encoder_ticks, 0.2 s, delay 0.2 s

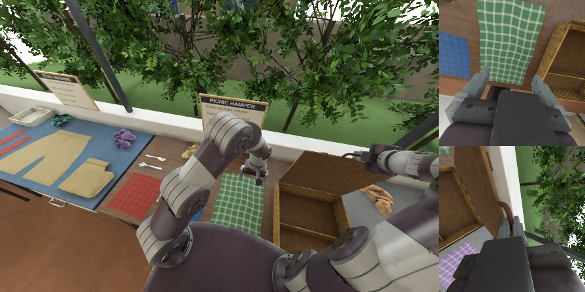R joints 39 14 1 112 -114 -30 -1, 495 -413 511, 72 0 -69, 69 -1 72, 10. L joints -33 38 4 101 0 36 33, 412 -42 302, 0 0 -100, 0 -100 0, 94. Torso joints 884. Base. Head 15 48. Camera 19 17 958, 64 17 -74, 26 -97 0
2493,2209,2063,3322,748,1707,2032,10,1671,2483,2099,3200,2048,2458,2425,94,884,0,0,2048,2219,2595

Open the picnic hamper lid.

2488,2215,2060,3314,741,1705,2042,8,1671,2483,2099,3201,2048,2457,2424,94,884,0,0,2048,2218,2595
